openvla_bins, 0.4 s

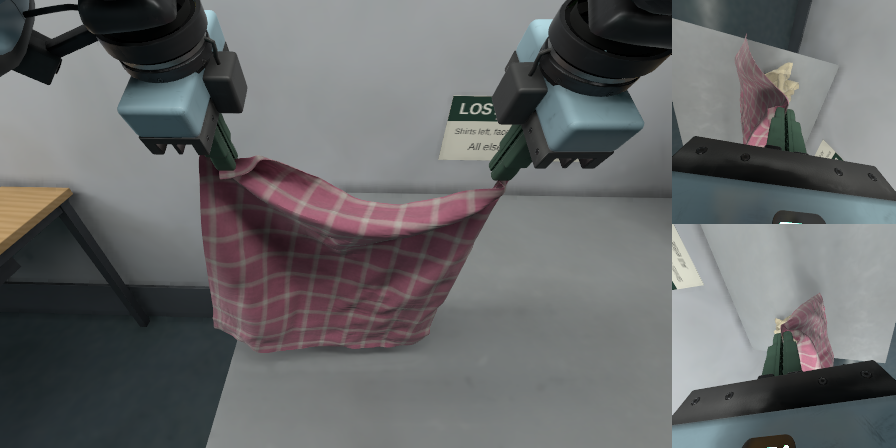R 179 -62 330, 2 42 91, -2 91 -42, 2. L -121 -74 337, 1 42 91, 3 -91 42, 2. Base. Head 0 40. Camera 603, 0 -77 -64

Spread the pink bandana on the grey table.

128 128 128 128 128 128 1 128 128 128 128 128 128 3 128 128 128 128 128
